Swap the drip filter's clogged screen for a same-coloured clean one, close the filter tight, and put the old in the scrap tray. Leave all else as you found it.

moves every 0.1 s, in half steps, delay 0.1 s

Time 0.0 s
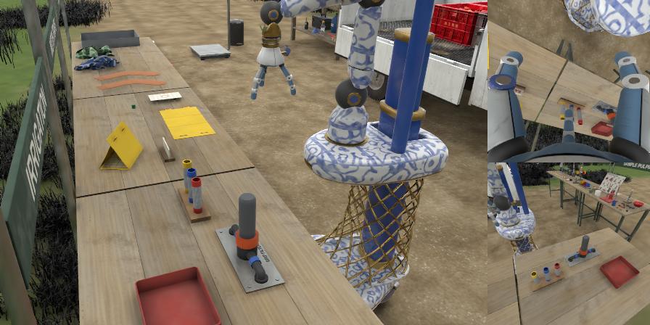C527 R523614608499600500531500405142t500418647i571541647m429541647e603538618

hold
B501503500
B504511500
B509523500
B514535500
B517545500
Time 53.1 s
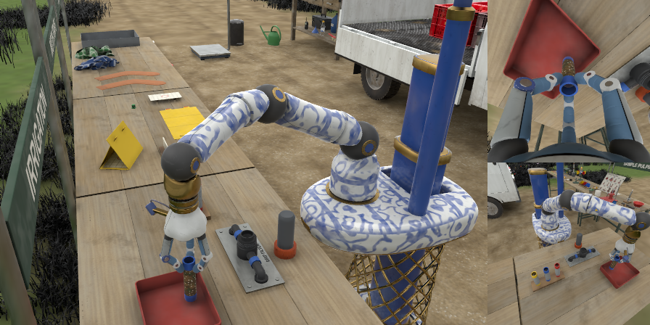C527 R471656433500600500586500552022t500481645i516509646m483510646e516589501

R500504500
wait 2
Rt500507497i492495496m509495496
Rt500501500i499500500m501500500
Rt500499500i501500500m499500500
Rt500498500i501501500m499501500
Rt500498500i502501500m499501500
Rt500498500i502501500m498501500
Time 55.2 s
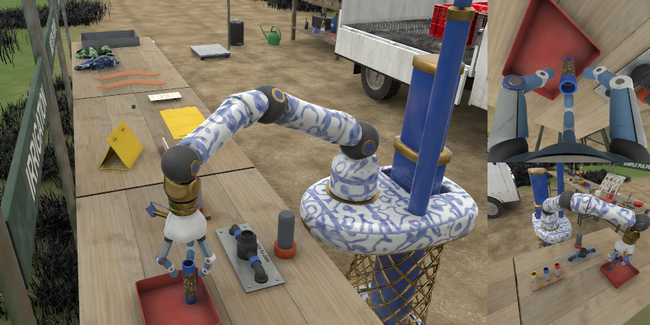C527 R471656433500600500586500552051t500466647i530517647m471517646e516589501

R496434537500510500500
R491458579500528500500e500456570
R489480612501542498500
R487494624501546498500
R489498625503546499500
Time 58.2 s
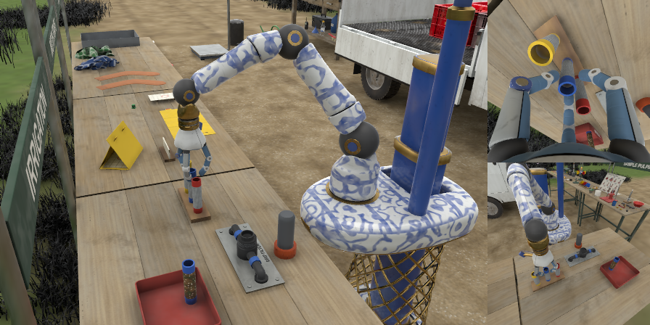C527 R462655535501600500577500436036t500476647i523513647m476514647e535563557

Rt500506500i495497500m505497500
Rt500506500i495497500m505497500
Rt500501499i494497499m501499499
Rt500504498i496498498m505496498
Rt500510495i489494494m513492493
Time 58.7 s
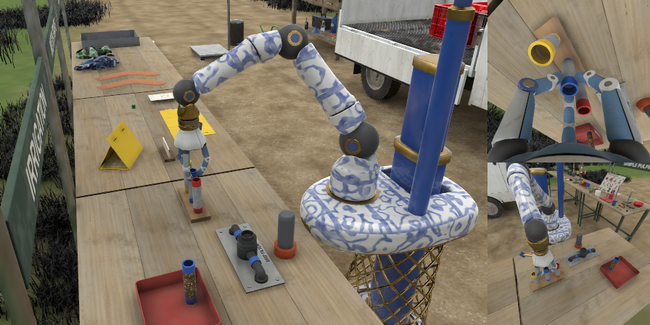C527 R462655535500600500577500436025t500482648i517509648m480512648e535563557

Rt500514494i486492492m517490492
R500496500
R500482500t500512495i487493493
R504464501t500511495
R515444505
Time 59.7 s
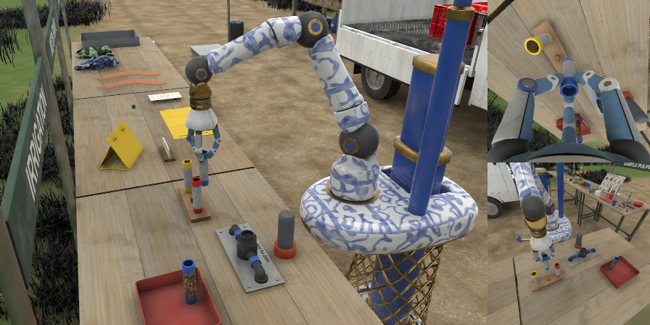C527 R473639534499600500581501441022t500483647i516508646m481512647e549553553

R554492387501442498500i481491489e519488473
R552492385499442497500
R552492385499442497500t500515493
R552492385498442499500
R552492385498440499500
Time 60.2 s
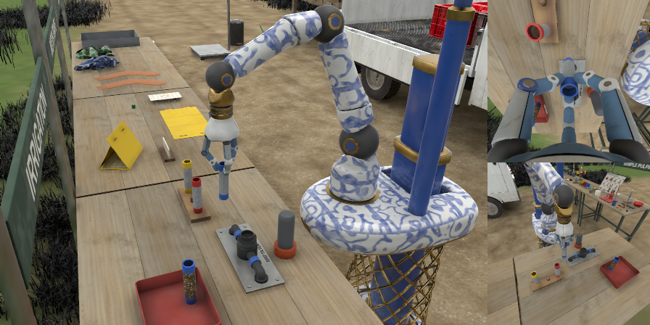C527 R488636507500600501599500487021t500483646i515508646m481511647e555549545

R552492387498442499500t500513494i483492491m519488490
R547492393498446499500t500515493i481491490m520487489
R541496406498454499500m520486488
R530508434498468499500t500513494i484493492m518488490
R516520465498482499500t500514493i482492490m520487489
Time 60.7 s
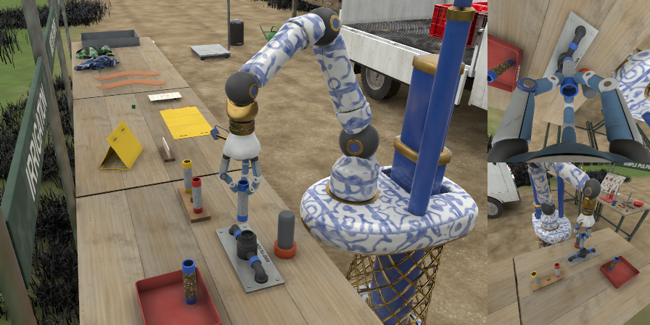C527 R501635478500600501593500536021t500483646i515509646m481511647e551550539

R506518487498492499500t500511495i487494493m516490492
R501512496
hold
hold
hold
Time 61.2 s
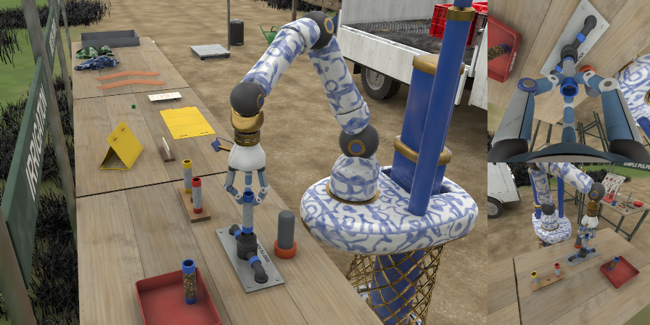C527 R503638473500600500590500544022t500483646i516509646m481511647e547552538

R499502502
R497506503
R497512503
R499516502
R499518502
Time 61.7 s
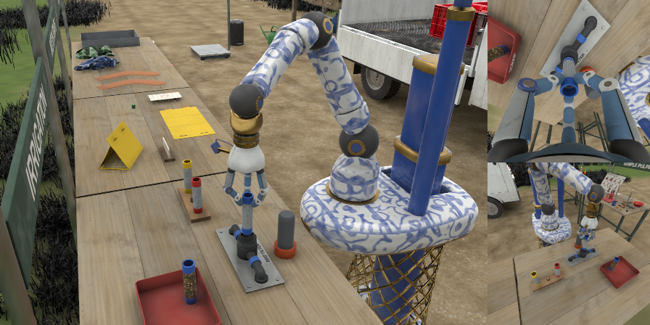C527 R503640474500600500590500544022t500483646i516509646m481511647e547552538

R500518500
R500518500
R500516500
R500510500
Rt499511495i486494493m517490491
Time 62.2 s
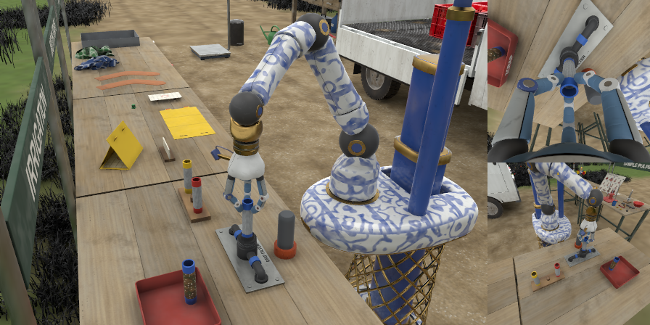C527 R503644474500600500590500544022t500483646i515509646m481511647e545553538

Rt499513494i484493492m519489490
Rt499514493i482492491m521488488
Rt499511495i485493493m517490492
Rt500504499i495498498m506496498
Rt500499500i501500500m499500500
Rt500498500i501501500
Rt500498500i501501500m498501500
Rt500498500i502501500m498501500
Rt500493500i505503500m495503500
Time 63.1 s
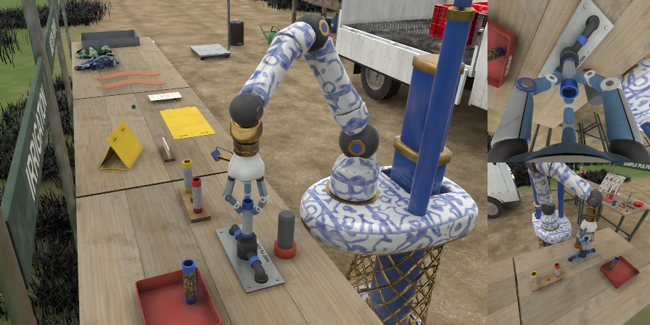C527 R503645474500600500590500544026t500481647i517510646m479512647e544553538

Rt500488500i510506500m492505500
Rt500484500i514508501m488507500
Rt500484500i514508501m487507500
Ri510506500m492504499
hold
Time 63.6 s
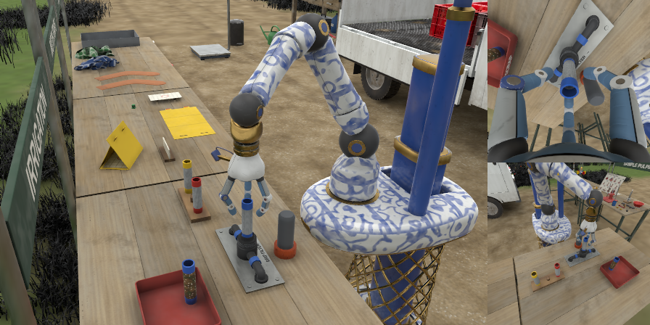C527 R503645474500600500590500544060t500462647i532518647m466520647e544553538

hold
hold
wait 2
R500496500
R500484500
R500468500
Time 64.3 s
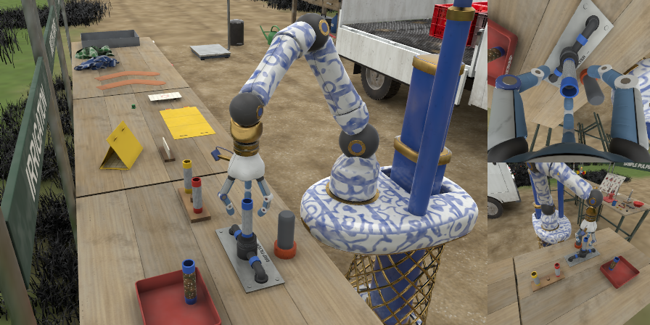C527 R503644474500600500590500544066t500459647i536520647m464521646e545553538

R500450500
R500442500
R500450500
R499464502
R500480500
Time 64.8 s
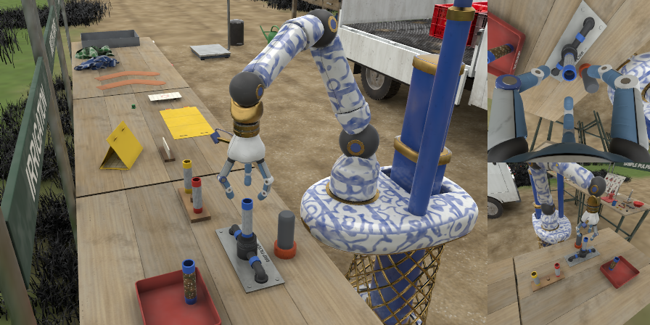C527 R503632474500600500590500544066t500459647i536520647m464521646e549551538

hold
R500500500
hold
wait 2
B498498500
B491491500
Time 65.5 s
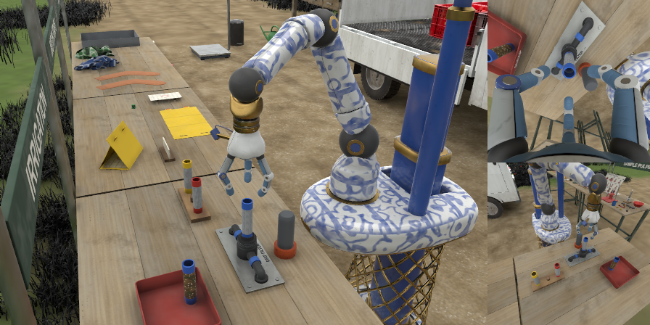C527 R503631474500600500590500544066t500459647i536520647m464521646e550551538

B482482500
B475475500
B474474500
B477478500
B485486500
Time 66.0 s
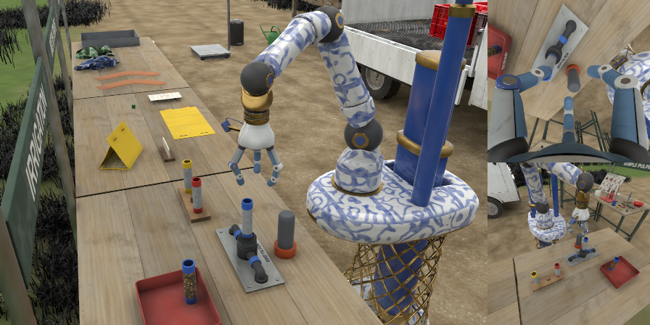C527 R510631487500600500590500544066t500459647i536520647m464521646e556551549

hold
hold
hold
hold
hold
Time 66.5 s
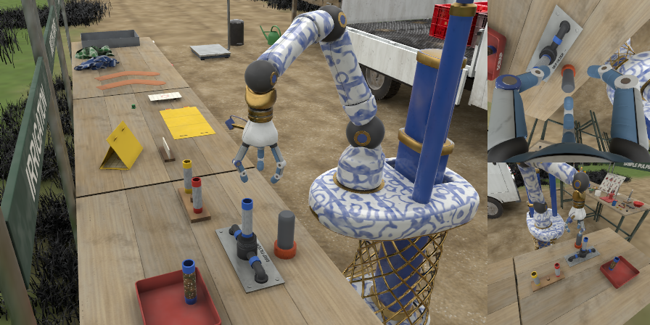C527 R511631490500600500590500544066t500459647i536520647m464521646e559551554

hold
R514500488500496500500
R531500476500492500500
R550500462500488500500
R559504454500486500500
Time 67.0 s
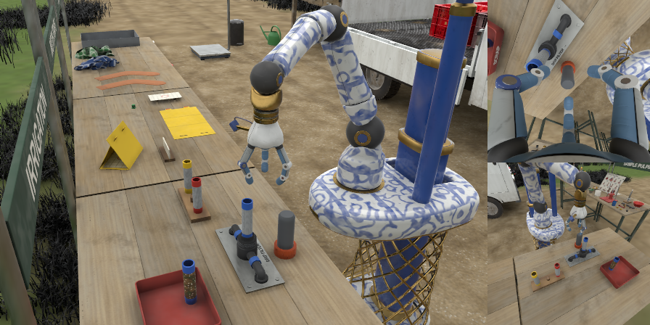C527 R516631487500600500588500547066t500459647i536520647m464521646e559550553

R562526453500486500500
R554548459500488500500
R533560475
R514560490
R503546499498498499500
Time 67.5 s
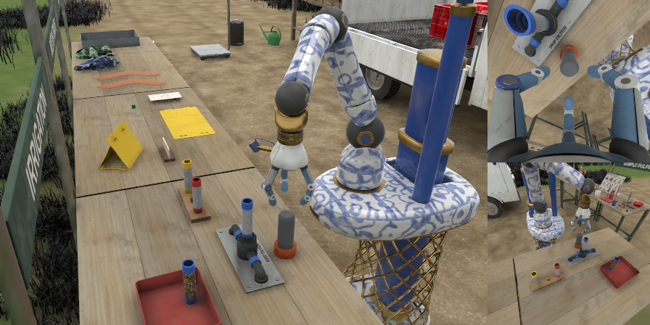C527 R528641477500600500583500555066t500459647i536520647m464521646e558551548

R500532500
R500516500500500500500
R500504500
hold
hold
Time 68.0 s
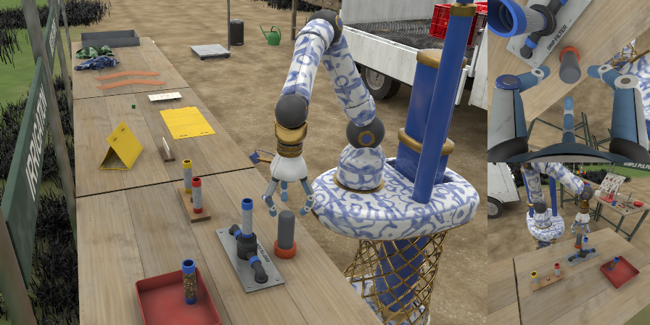C527 R528647477500600500583500556066t500459647i536520647m464521646e555552547

hold
R502516501t500503500i498499500m502499500
R501532503t500505500i496498500m504498500
R501544503t500505500
R501544503t500506500i496498500m504498500
R501536503t500506500i496498500m504498500
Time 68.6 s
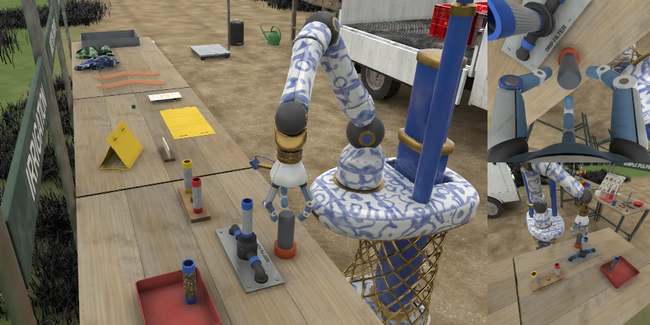C527 R528652477500600500583500556060t500463647i533519647m467519646e552554546

R501524503t500506500i496498500m504498500
R501512503t500506500i496497500m504498500
Rt500506500i496497500m504498500
Rt500506500i496498500m504498500
Rt500506500i496498500m504498500
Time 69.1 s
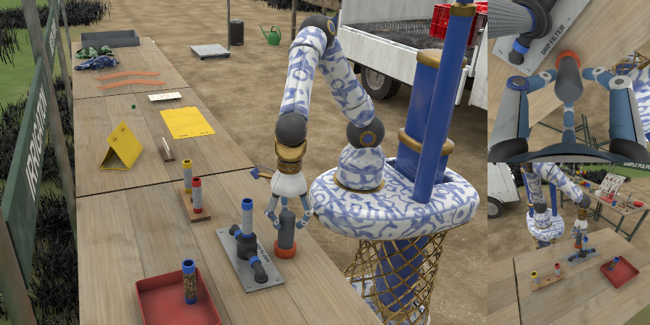C527 R529658478500600500583500556045t500472647i528516647m472516646e550555545

Rt500506500i496498500m504498500
Rt500501499i499499500m500499500
Rt500510495i487492494m513492495
R500498500t500520490i475485486m525485487
R500482500t500527486i468481480m533481480
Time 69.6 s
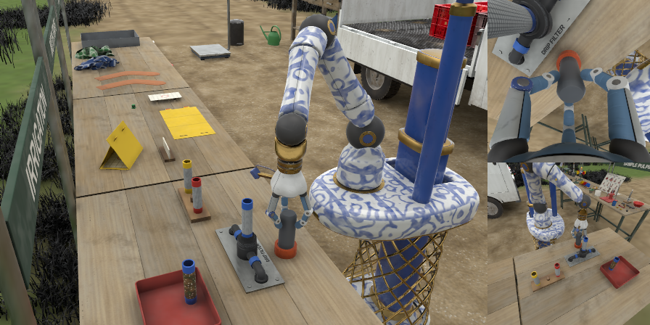C527 R529658478500600500583500556039t500476647i525514647m475515646e550555545

R498462499
R498436499t500525487
R500416500
R500396500
R500382500
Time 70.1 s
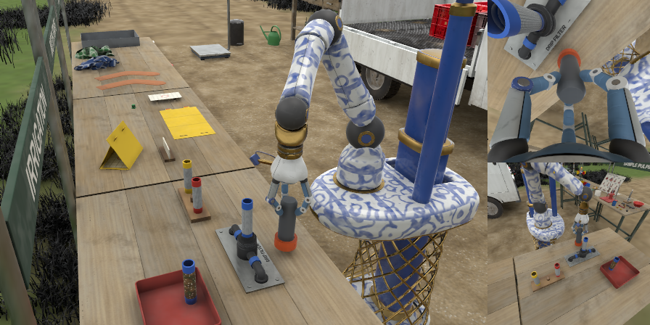C527 R528646478500600500583500556035t500478646i524514646m476514646e556552547

R498376499
R496374499
R484380497501502498500
R468388496501504498500
R432426490500510500500
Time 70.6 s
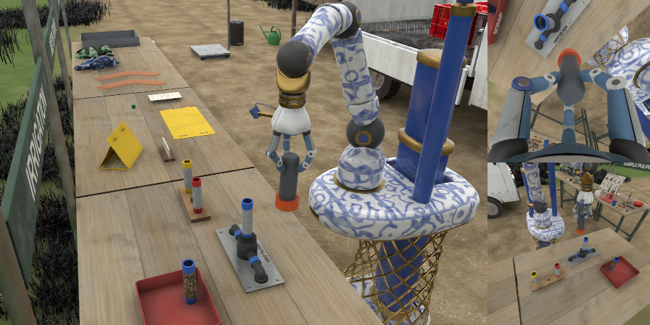C527 R527612477500600500583500555035t500478646i523514646m476514646e565548548

R401464487502516501500
R396496485503518499500
R415510485502516501500
R446518491
R474524496
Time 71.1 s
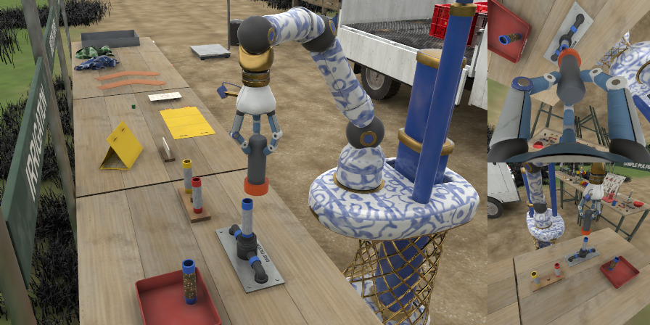C527 R507605474501600500589499545035t500478646i523514646m476514646e549556542

R492518499
hold
Ri469483481m532483480
hold
R500502500
R498516499
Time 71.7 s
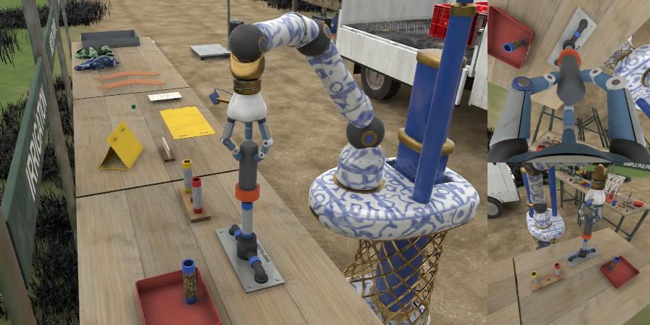C527 R503608474500600500590500544035t500478646i523514646m476514646e546557541

R496534499
R498560499
R500580500
R499592502
R500592500498500499500
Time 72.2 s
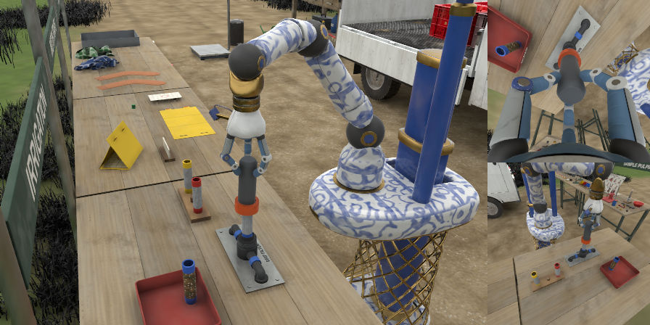C527 R503620473500600501590500544035t500478646i523514646m476514646e545558543

R502582501
R502562501
R502546501
R500534500
R499528502e487510502
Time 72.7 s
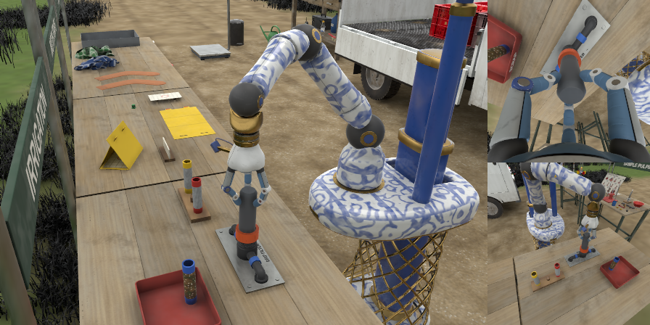C527 R503640473500600500590500544035t500478646i523514646m476514646e540562543

R500524500
R500514500
R502506501
hold
hold
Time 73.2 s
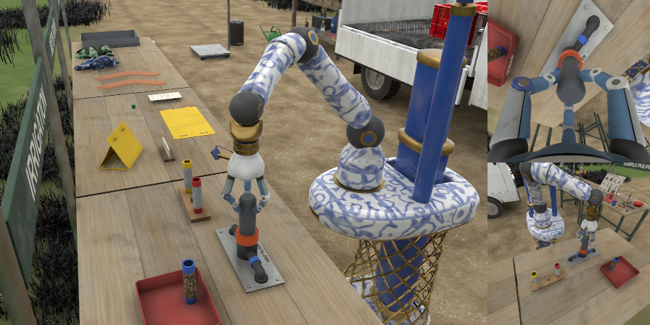C527 R503644473500600500590500544035t500478646i524513645m476514645e539563544

Rt500488499i506504500m493504500
Ri512507502m487507502
Rt500490497i513508502m486509502
Rt500489500i515509502m485509502
Rt500497502i513508500m487508500
Rt500500502i511506499m491505499
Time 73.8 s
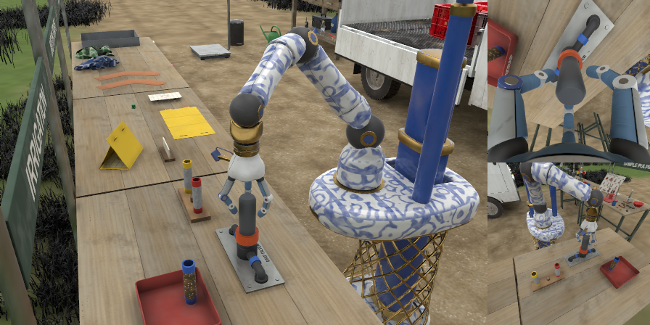C527 R503645473500600500590500544063t500466644i536521647m463522647e539563544

Rt500503502i506504499
hold
hold
R502500501501500498500
R502502501501500496500i499500500
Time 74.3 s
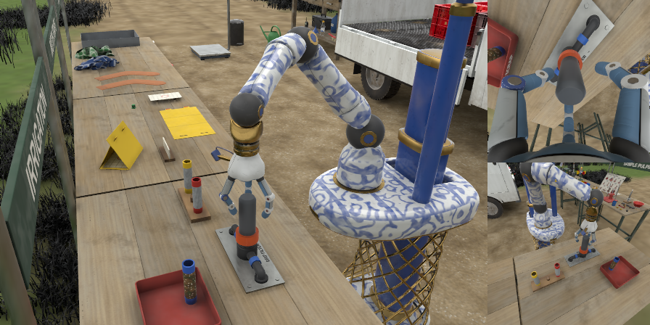C527 R503645473500600500590500544077t500466647i546527647m454527646e539563544

R496510499505500491500
R491518495510500482500
R482532490514500469500
R477542488520500458500
R475552487523500455500
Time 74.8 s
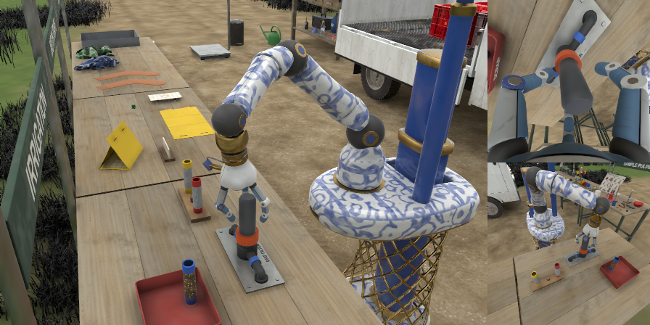C527 R501649473517598508588481543077t500466647i545527647m454527646e531570539

R480556489521500461500
R489552494513500473500
R495546496507500485500
R498536499
R500530500
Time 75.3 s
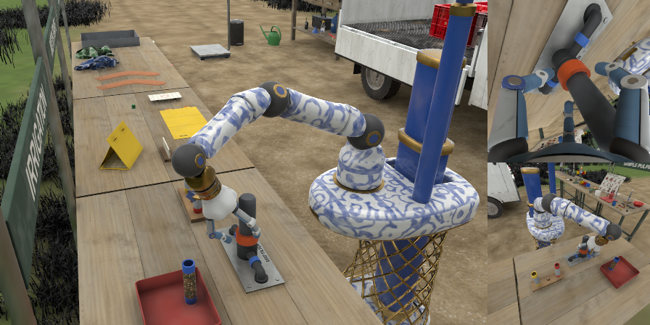C527 R498662471542588520580453538077t500466647i545527647m454527646e519594523

R500520500
R500512500
R500506500
hold
hold
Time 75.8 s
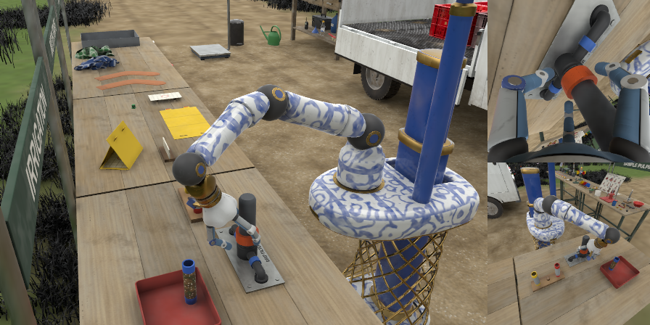C527 R498666471542589520580454539077t500466647i545527647m454527646e519596523

hold
Rt500504502i493495500m507496500
hold
Rt500504502i493496500m507496500
Rt500506501i494496500m506497500
Rt500507500i494497500m505497500
Rt500508499i494497500m505497500
